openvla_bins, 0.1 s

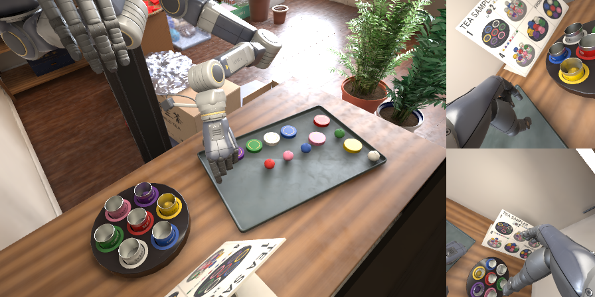R -162 -150 371, 7 68 73, 49 61 -62, 96, tips 15 -12 123, 21 106 124, 4 106 125, -13 107 122, -28 104 102. L -16 59 682, 8 71 70, -19 -68 71, 24, tips 15 -20 124, 15 -74 125, 6 -43 73, -10 -40 63, -22 -39 57. Base. Camera 624, -8 -68 -73

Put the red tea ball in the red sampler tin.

128 128 128 128 128 128 255 128 128 128 128 128 128 128 128 128 128 128 128 128 128 128 145 121 133 127 124 123 63 128 128 128 128 128 128 128 128 128 128 128 128 128 128 128 128 128 128
